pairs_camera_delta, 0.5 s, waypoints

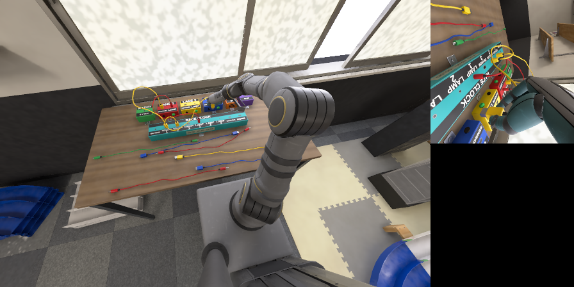R -12 -191 704, -15 3 99, -98 11 -15, 4, tips 13 28 104, 13 51 105, 5 38 53. Base. Camera 626, 0 -53 -85

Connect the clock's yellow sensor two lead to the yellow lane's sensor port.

position x=-69 y=-53 z=+55 rotation rx=+0.3 ry=+0.2 rz=+0.2 grip=-4 thumb thumb_x=+2 thumb_y=+17 thumb_z=-6 index index_x=+3 index_y=-16 index_z=-6 middle middle_x=+0 middle_y=+0 middle_z=+0 | base forward=+0 left=+0 turn_left=+0.0
